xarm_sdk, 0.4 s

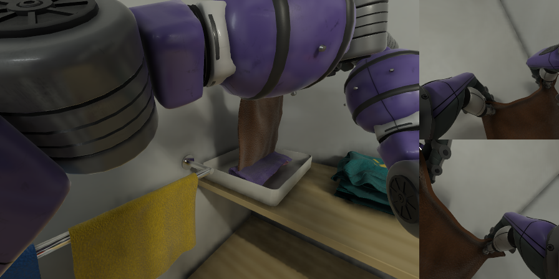R 753 -223 1423, 75 15 -64, 53 45 72, 0, tips 15 39 127, 25 50 126, 9 52 128, -10 43 56. L 619 -105 1423, 75 15 -64, -53 -45 -72, 0, tips 14 -39 126, 24 -52 126, 4 -50 126, -10 -43 56. Base. Head 0 15. Camera 166 0 1397, 97 0 -26, 0 -100 0
right.set_servo_cartesian([752.9, -223.4, 1422.6, 131.8, 15.0, 114.4])
right.set_gripper_position(0)
right.move_thumb(15.0, 38.6, 126.5)
right.move_index(24.9, 50.3, 125.8)
right.move_middle(8.9, 51.6, 127.8)
right.move_ring(-10.1, 42.8, 55.5)
left.set_servo_cartesian([619.0, -104.7, 1423.0, -131.6, -15.1, -65.8])
left.set_gripper_position(0)
left.move_thumb(14.5, -38.6, 125.7)
left.move_index(24.3, -51.9, 125.9)
left.move_middle(4.2, -50.1, 126.4)
left.move_ring(-9.9, -42.8, 55.7)
base.move(0.0, 0.0, 0.0)
head.move(0.0, 15.0)

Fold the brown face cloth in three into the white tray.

right.set_servo_cartesian([766.6, -207.6, 1432.4, 127.5, 13.9, 113.2])
right.move_thumb(17.1, 65.5, 117.4)
right.move_index(20.9, 39.3, 121.8)
right.move_middle(5.5, 38.0, 120.5)
right.move_ring(-10.0, 41.9, 56.2)
left.set_servo_cartesian([632.1, -90.2, 1433.1, -127.3, -14.0, -66.9])
left.move_thumb(16.8, -62.0, 117.0)
left.move_index(21.0, -42.8, 121.8)
left.move_middle(4.9, -39.5, 120.8)
left.move_ring(-9.9, -42.5, 55.8)
base.move(-0.1, 0.1, 0.0)
head.move(0.0, 15.1)
